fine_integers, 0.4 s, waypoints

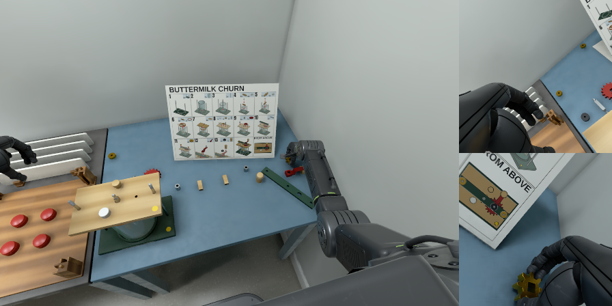R 578 -393 23, 0 0 -100, 95 -31 0, 28, tips 13 18 104, 20 59 105, 5 59 105, -8 34 50, -18 33 45. L 509 359 332, -4 -4 -100, -100 1 4, 35, tips 13 -15 105, 20 -63 105, 6 -63 105, -8 -34 55, -18 -33 50. Base. Camera 127 -18 738, 60 -15 -79, -25 -97 0
57829,-39338,2281,-25381,-18487,6,2828,1264,1826,10439,1987,5902,10549,502,5925,10508,-796,3396,5027,-1764,3336,4541,50864,35900,33204,21733,-21835,-6,3500,1260,-1523,10458,2027,-6269,10547,550,-6298,10539,-806,-3390,5532,-1791,-3273,4954,0,0,0

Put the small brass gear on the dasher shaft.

57817,-39375,4378,-25379,-18495,10,1345,1344,3043,10195,1905,5237,10417,500,5328,10308,-794,3500,4751,-1769,3463,4270,50828,35932,33214,21735,-21836,3,3530,1254,-1522,10482,2024,-6273,10545,553,-6301,10541,-813,-3393,5456,-1734,-3276,4878,13,-5,0
